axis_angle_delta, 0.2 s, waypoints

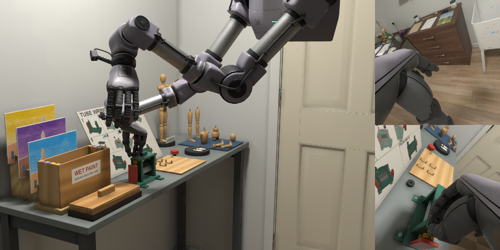R 448 -388 125, 1 0 -100, -80 -59 -1, 17, tips 14 29 124, 22 61 125, 5 62 126, -12 43 56, -28 40 51. L 598 197 373, 12 -2 -99, -13 -99 0, 96, tips 15 12 123, 26 -105 124, 5 -106 125, -16 -106 122, -40 -102 103. Base. Camera 760 1426 601, -28 -94 -20, -96 28 0

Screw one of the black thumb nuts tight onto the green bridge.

right position: -0.2 0.1 0.0; rotation: 0.01 0.03 -1.00 24.1; gripper: 0.3; thumb: 0.4 1.8 -0.6; index: -0.1 -0.7 -0.3; middle: 0.0 -1.1 -0.5; ring: 0.0 0.0 0.0; little: 0.0 0.0 0.0
left position: 0.0 0.0 0.0; rotation: -0.32 0.94 -0.08 0.1; thumb: 0.0 0.0 0.0
base: 0.0 0.0 0.0
